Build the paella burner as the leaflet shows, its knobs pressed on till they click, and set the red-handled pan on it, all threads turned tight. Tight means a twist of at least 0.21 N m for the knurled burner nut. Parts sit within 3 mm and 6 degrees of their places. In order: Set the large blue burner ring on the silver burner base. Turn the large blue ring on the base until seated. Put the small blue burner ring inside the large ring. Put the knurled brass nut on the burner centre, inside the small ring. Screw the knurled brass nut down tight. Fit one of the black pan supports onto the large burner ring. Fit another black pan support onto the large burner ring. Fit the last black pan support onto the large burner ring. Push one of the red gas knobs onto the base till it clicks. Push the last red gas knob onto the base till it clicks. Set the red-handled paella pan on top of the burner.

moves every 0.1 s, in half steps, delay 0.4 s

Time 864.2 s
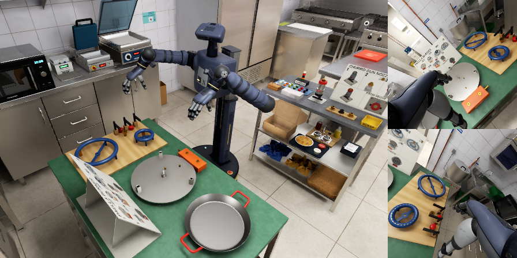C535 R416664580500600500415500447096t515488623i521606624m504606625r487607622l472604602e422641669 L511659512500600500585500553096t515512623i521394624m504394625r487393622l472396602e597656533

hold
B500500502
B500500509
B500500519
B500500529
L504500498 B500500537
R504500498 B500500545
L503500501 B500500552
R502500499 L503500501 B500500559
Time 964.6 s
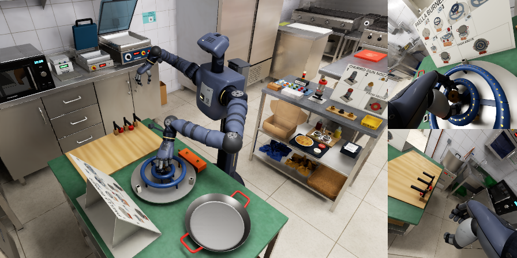C535 R419677632500600500414500449036t515522624i521572625m504573626r487573622l472575610e467668709 L466712471500600500524500597036t515479624i523428626m506428625r490460566l479461559e545662458

L500496500498510499500t500495500m500505500
L500498500500518500500t500498500m500501500
L500500500500552500500t501492498i500505498m500504498r500500499l500500499
L500500500500588500500t501485496i499508497m499507497r500500497l501500497e586488489
L503500499500606500500t501479494i499510497m499510496
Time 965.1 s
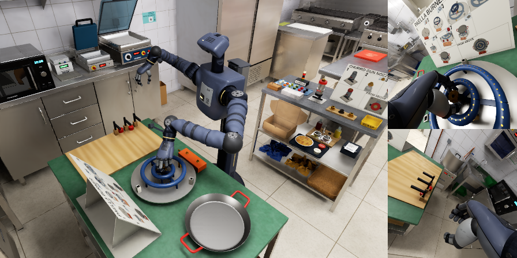C535 R419677632500600500414500449036t515522624i521572625m504573626r487573622l472575610e467668709 L466712471500600500526500596028t515475624i523433626m507432625r490460566l479461559e545662458

L503498499502606501500t501475492i498511497m500511496r500500497l501499497
L502498497501598503500t501474490i498513496m500512495r500500497l501499497e564488502
L502498497501588503500t500475491
L499498497501582503500t500477492i498511496m499511496r500500497l500500498
L498498496501580503500t499479493r500500497l500500498
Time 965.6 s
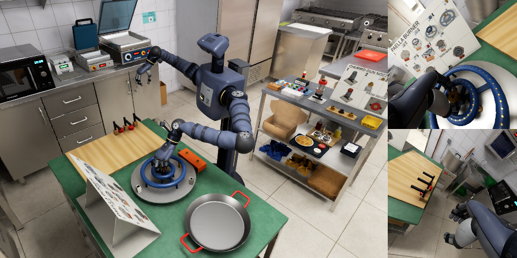C535 R419677632500600500414500449036t515522624i521572625m504573626r487573622l472575610e467668709 L466712471501600500575499566023t516472624i524436625m506434625r490460564l479461557e559661456

L498498496501580503500t499481493i499509497m500509496l500500498
L498498496500582500500t498483494m500508497r500499498l500499498
L498498496500588500500t498484495i499508498e454522498
L497498498502586501500t498487496i499506498m500506498
L497498498502556501500t499495499i500502499m500502499r500501500
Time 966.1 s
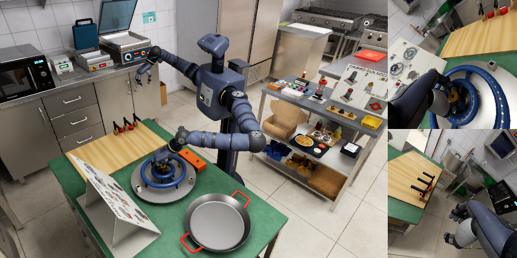C535 R419677632500600500414500449036t515522624i521572625m504573626r487573622l472575610e467668709 L467712471501600500599499489022t517472624i523436625m506434625r490460559l479460553e569660457

L497498498500522500500t500501500i500499500m500499500r500501501l500501501
L497496498500502500500t500502500i500498500m500498500
R500500500 L498498499500486500500t499503500i499497500m500497500
L498500499500454500500t499503500i500496500m500496500
L500500500500424500500t498504500i500495500m500496500r500500503l501501503
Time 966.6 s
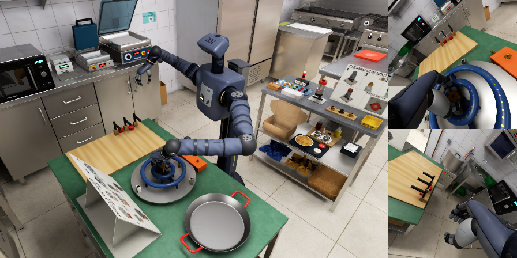C535 R419677632500600500414500449036t515522624i521572625m504573626r487573622l472575610e467669709 L467712471500600500569500428023t517473624i524436625m506434625r491459558l479459552e559664456

L502498501500414500500r500500504
L502498501499416502500t499501500r500501503
L499500502499418502500r500500502l500500502
L499500502502418501500r500500502e503508502
L500502500502416501500l500500502
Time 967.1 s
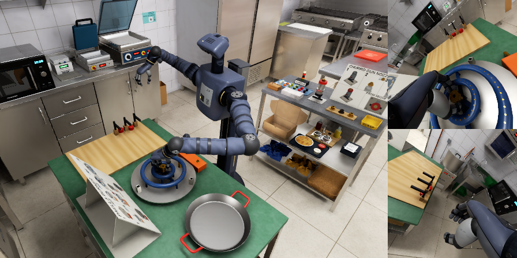C535 R419677632500600500414500449036t515522624i521572625m504573626r487573622l472575610e467669709 L466712470501600500591499459034t516478624i524430625m506429625r491460560l479461554e567662456

L500502500500412500500r499500502l500500502
L498500499498406499500t499500500
L497500501498404499500r500500502l500500502
L497500501500406500500e414504504
L500500500500406500500r500499501
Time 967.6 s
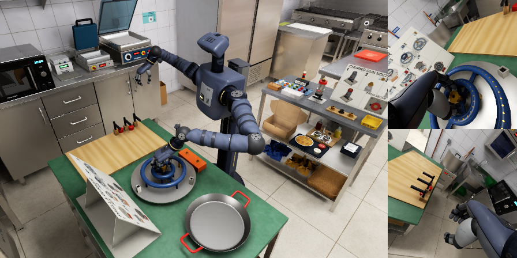C535 R419677632500600500414500449036t515522624i521572625m504573626r487573622l472575610e467668709 L467712471500600500594500535035t516479624i524428625m506428625r491460564l479461557e566663457

L501498498499424497500t500495500i500504500m500504500e421500511
L500500500499464497500
L502502501499494497500i500504500
L503500499499508497500t500501500i500504500m500504500
L501500498501530498500t501500500i500499500m500499500
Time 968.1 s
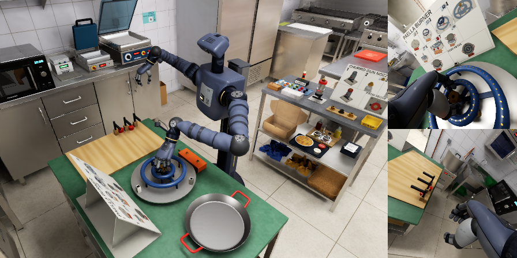C535 R419677632500600500414500449036t515522624i521572625m504573626r487573622l472575610e467668709 L466712471499600500535500594035t515478624i524428625m506428625r490460566l479461559e546665458

L500500500500570500500t501492498i499502499m500503499r500500499l500500499
L502500501500598500500t501486497i499504499m500504498r500500497l501500497
L503500499500606500500t501485496i499506499m500506498e594488496
L502500497502604501500t500483495i499507498m500508497r500500497l501499497
L500498496502594501500t499481494i499508498m500509497r500500497l501500497e553480501
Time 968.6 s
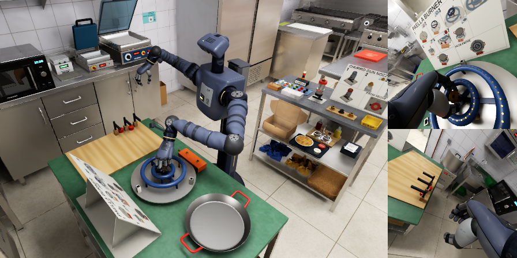C535 R419677632500600500414500449036t515522624i521572625m504573626r487573622l472575610e467668709 L466712470500600500536500593028t515476624i524433625m506433625r490460566l479461560e548665457

L499498497501586503500t499479493i499509497m500510496l500500498
L499498497501582503500t499476492i499510497m500511496r500500497l500500498
L498498496502582501500t499476491l500500498
L498498496502582501500t499475491i499511497m500512496r500499497l500499498
L498498496502586501500t498475491l500499498
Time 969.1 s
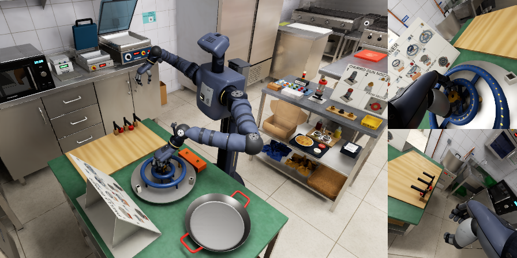C535 R419677632500600500414500449036t515522624i521572625m504573626r487573622l472575610e467668709 L467712471501600500598499520022t518471624i523435624m506434624r490460561l479461555e569661457

L497498498500590500500
L497498498502574501500t499487497i499506499m500506498
L497498498502538501500t500499500i499500500m499500500r500501501l500501501
Lt500501500i500498500m500498500
L497498501500496500500t499502500i500497500m500497500
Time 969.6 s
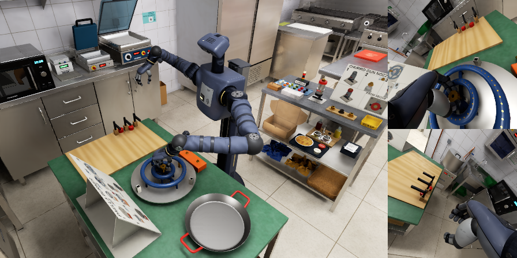C535 R419677632500600500414500449036t515522624i521572625m504573626r487573622l472575610e467668709 L467712471501600500588499453021t518471624i524436625m506434625r490459558l479460552e565663456

L498500499500472500500t499503500i500496500m500496500
L498502499500436500500m500497500
L500500500500416500500t499502499m500499500
L501498503500416500500
L501498503499418502500
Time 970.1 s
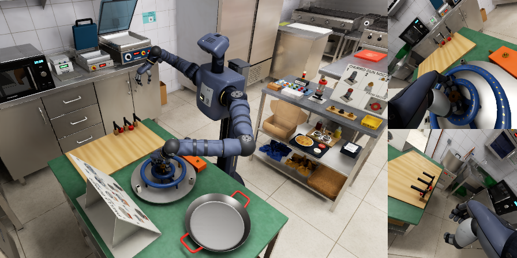C535 R419677632500600500414500449036t515522624i521572625m504573626r487573622l472575610e467668709 L467712471500600500569500427026t519474624i524433625m506432625r490460559l478461553e559665456

L499500502500418500500
L500500500502418501500t499501501i500499500m500499500r500500502l501500502
L500500500500414500500t498501501r500500503l501501502
L500500500500408500500i500498500r500501503l500500504
L498500499499404502500t498501500m500499500r500501503
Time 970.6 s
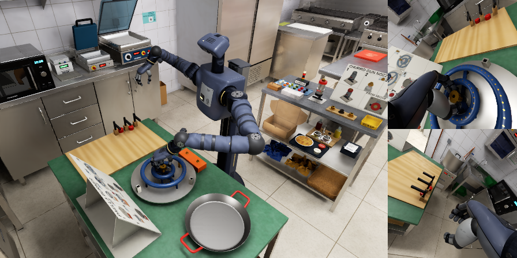C535 R419677632500600500414500449036t515522624i521572625m504573626r487573622l472575610e467668709 L466712471501600499599499488032t518477624i524430625m506430625r490460559l478461553e569662457

L498500499498408499500r500500502l500500503
L497500501498440499500r500500502
Ll500500502
Lr500500502
L503500499
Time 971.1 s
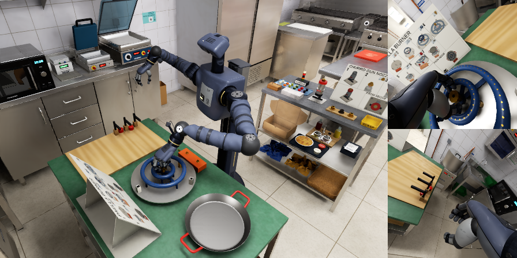C535 R419677632500600500414500449036t515522624i521572625m504573626r487573622l472575610e467668709 L467712471500600500576500565034t516478624i524429625m506429625r491461562l478461557e561664456

Lr500499501
hold
hold
L500502500
hold
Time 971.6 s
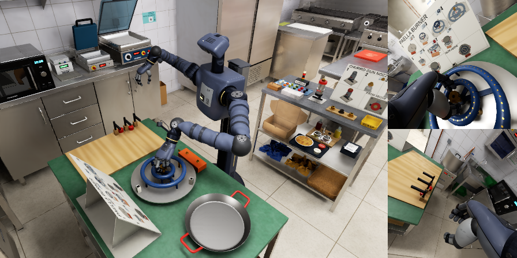C535 R419677632500600500414500449036t515522624i521572625m504573626r487573622l472575610e467668709 L466712471500600500557500582035t515479624i524428625m506428625r491461565l478461559e554665457

hold
hold
L500500500500460500500
L500500500500428500500t500496500i500503500m500503500
L497500501500448500500t500495500i500504500m500504500
